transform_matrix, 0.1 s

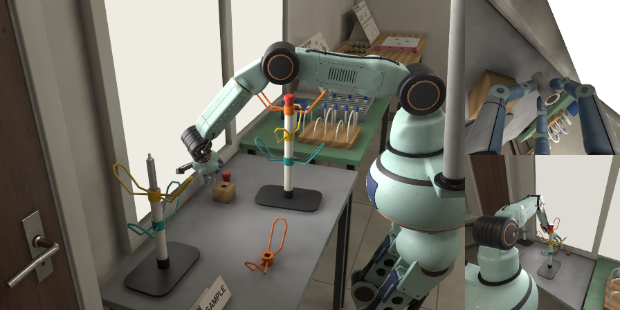R 612 -132 77, 2 -64 -77, 2 -77 64, 26, tips 0 -19 145, 21 10 146, -18 9 146. Base. Camera 249 1286 830, 18 -89 -43, -98 -18 -4
matrix: 1.000 0.019 0.020 0.612 0.027 -0.765 -0.643 -0.132 0.003 0.643 -0.766 0.077; gripper: 0.026; thumb: 0.000 -0.019 0.145; index: 0.021 0.010 0.146; middle: -0.018 0.009 0.146
base: 0.000 0.000 0.000

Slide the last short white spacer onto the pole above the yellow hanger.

matrix: 0.999 0.030 0.034 0.612 0.045 -0.764 -0.644 -0.130 0.007 0.645 -0.764 0.083; gripper: 0.027; thumb: 0.000 -0.021 0.147; index: 0.018 0.011 0.147; middle: -0.019 0.012 0.147
